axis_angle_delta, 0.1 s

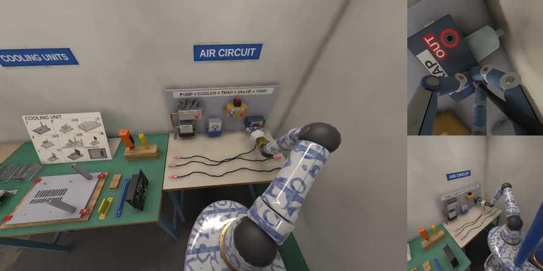R 666 -249 95, 96 -7 -28, -9 86 -50, 10, tips 0 -10 143, 11 -7 143, -6 15 145. Base. Camera 20 144 736, 69 -6 -72, -9 -100 0

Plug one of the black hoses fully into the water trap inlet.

position: -0.6 0.0 -0.2; rotation: -0.18 0.97 -0.16 1.0; gripper: 3.5; thumb: 0.0 -1.7 0.3; index: 1.5 1.6 0.3; middle: -1.5 0.2 0.2
base: 0.0 0.0 0.0
